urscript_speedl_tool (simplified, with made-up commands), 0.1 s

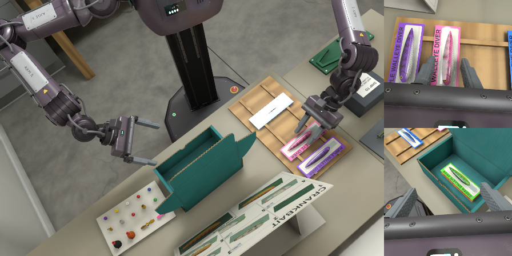R -275 900 406, 79 61 -2, -3 0 -100, 110. L 185 1027 457, -50 76 -42, -61 3 79, 44. Base. Camera 1067, -16 88 44, 98 17 0

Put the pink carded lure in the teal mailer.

right: speedl(in_tool([0.000, 0.000, 0.000, 0.00, 0.00, 0.00]), a=5)
right: rq_move(0)
left: speedl(in_tool([-0.002, 0.003, 0.007, 0.00, 0.00, 0.00]), a=5)
left: rq_move(153)
set_base([0.000, 0.000, 0.00])
